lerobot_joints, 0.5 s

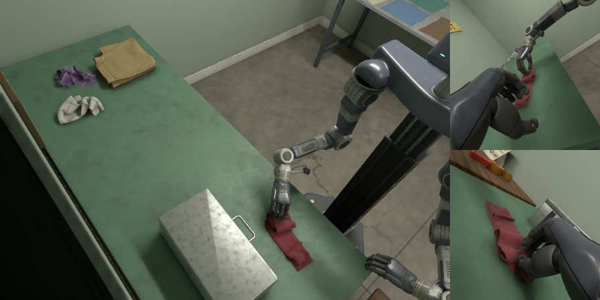R joints 10 -2 -3 92 60 -63 -76, 453 -81 837, 27 35 -90, 54 72 44, 0, tips 15 42 122, 21 58 125, 4 57 125, -12 53 121, -27 55 109. L joints 97 26 -64 89 90 -111 -89, 330 276 923, 10 -46 -88, -18 86 -47, 45, tips 15 -17 124, 21 -77 125, 4 -77 125, -13 -77 121, -28 -79 109. Torso joints 637. Base. Camera 1059 201 2041, -39 -45 -80, -83 55 10
{"right_j1.pos": 9.9, "right_j2.pos": -2.3, "right_j3.pos": -2.8, "right_j4.pos": 91.5, "right_j5.pos": 59.8, "right_j6.pos": -62.7, "right_j7.pos": -76.5, "right_grip.pos": 1, "right_thumb_x.pos": 15.3, "right_thumb_y.pos": 42.0, "right_thumb_z.pos": 122.2, "right_index_x.pos": 21.0, "right_index_y.pos": 57.9, "right_index_z.pos": 125.1, "right_middle_x.pos": 4.0, "right_middle_y.pos": 57.1, "right_middle_z.pos": 124.6, "right_ring_x.pos": -12.4, "right_ring_y.pos": 53.4, "right_ring_z.pos": 121.4, "right_little_x.pos": -27.5, "right_little_y.pos": 55.0, "right_little_z.pos": 109.2, "left_j1.pos": 96.7, "left_j2.pos": 25.7, "left_j3.pos": -64.3, "left_j4.pos": 88.9, "left_j5.pos": 90.4, "left_j6.pos": -111.2, "left_j7.pos": -88.8, "left_grip.pos": 47, "left_thumb_x.pos": 14.9, "left_thumb_y.pos": -16.7, "left_thumb_z.pos": 124.1, "left_index_x.pos": 20.9, "left_index_y.pos": -77.2, "left_index_z.pos": 125.4, "left_middle_x.pos": 3.9, "left_middle_y.pos": -76.9, "left_middle_z.pos": 125.1, "left_ring_x.pos": -12.9, "left_ring_y.pos": -77.3, "left_ring_z.pos": 121.3, "left_little_x.pos": -27.8, "left_little_y.pos": -79.3, "left_little_z.pos": 109.4, "t1.pos": 636.7, "forward.pos": 0.0, "left.pos": 0.0, "turn_left.pos": 0.0}

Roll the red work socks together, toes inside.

{"right_j1.pos": 10.7, "right_j2.pos": -4.7, "right_j3.pos": -2.1, "right_j4.pos": 90.7, "right_j5.pos": 62.9, "right_j6.pos": -59.6, "right_j7.pos": -79.5, "right_grip.pos": 0, "right_thumb_x.pos": 16.5, "right_thumb_y.pos": 48.6, "right_thumb_z.pos": 120.1, "right_index_x.pos": 20.6, "right_index_y.pos": 51.2, "right_index_z.pos": 122.8, "right_middle_x.pos": 4.1, "right_middle_y.pos": 54.7, "right_middle_z.pos": 123.6, "right_ring_x.pos": -12.3, "right_ring_y.pos": 53.9, "right_ring_z.pos": 121.1, "right_little_x.pos": -27.4, "right_little_y.pos": 55.0, "right_little_z.pos": 109.2, "left_j1.pos": 96.6, "left_j2.pos": 25.7, "left_j3.pos": -64.3, "left_j4.pos": 88.9, "left_j5.pos": 90.4, "left_j6.pos": -111.1, "left_j7.pos": -88.8, "left_grip.pos": 47, "left_thumb_x.pos": 15.0, "left_thumb_y.pos": -16.4, "left_thumb_z.pos": 124.1, "left_index_x.pos": 20.9, "left_index_y.pos": -77.1, "left_index_z.pos": 125.4, "left_middle_x.pos": 3.9, "left_middle_y.pos": -77.1, "left_middle_z.pos": 125.1, "left_ring_x.pos": -12.8, "left_ring_y.pos": -77.4, "left_ring_z.pos": 121.3, "left_little_x.pos": -27.7, "left_little_y.pos": -79.5, "left_little_z.pos": 109.4, "t1.pos": 636.7, "forward.pos": 0.0, "left.pos": 0.0, "turn_left.pos": 0.0}
